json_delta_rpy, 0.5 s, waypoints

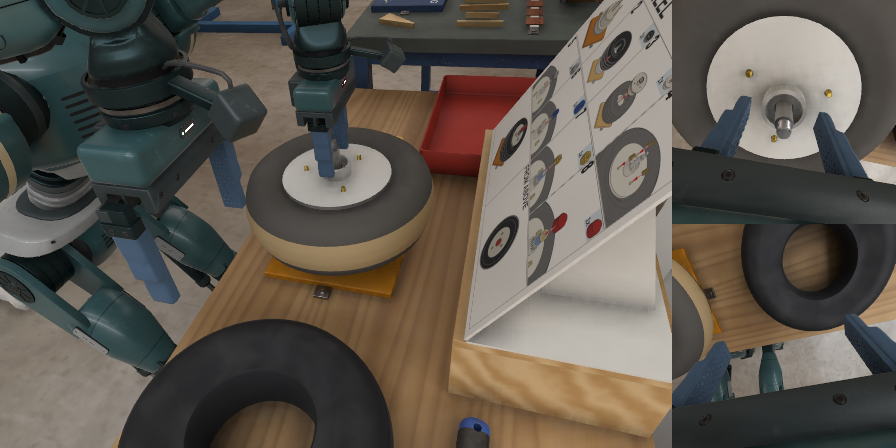R 457 -297 266, 1 -1 -100, 0 -100 1, 110. L 477 -13 172, -1 0 -100, 2 -100 0, 62. Base. Camera 685 -541 529, -29 70 -65, 95 30 -10

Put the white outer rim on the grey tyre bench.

{"right": {"position": {"x": -0.1, "y": -0.4, "z": -0.2}}, "left": {"position": {"x": 0.2, "y": 0.8, "z": -18.2}, "rotation": {"roll": -0.1, "pitch": -0.2, "yaw": -1.5}, "grip": 0.20}, "base": {"forward": -0.2, "left": 0.1, "turn_left": 0.0}}
